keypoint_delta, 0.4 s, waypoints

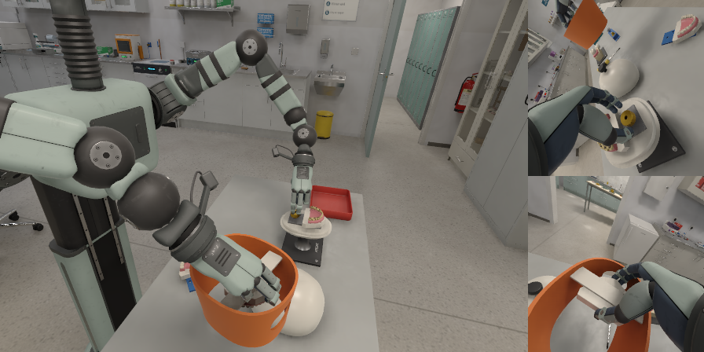R -2 347 301, 24 91 35, 82 0 -57, 54, tips 12 6 105, 20 74 105, 4 72 105, -8 37 47. L 110 454 672, 1 100 0, 9 0 100, 37, tips 12 -15 104, 20 -64 105, 5 -64 105, -8 -34 55. Base. Camera 1448, 2 47 88, 100 -4 0

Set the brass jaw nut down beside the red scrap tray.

R500499500512501491487501508t503528496i498485499m500486497r500500500 L502510501530499493469500505t500500500i500500500m500500500r500500500 B500500500
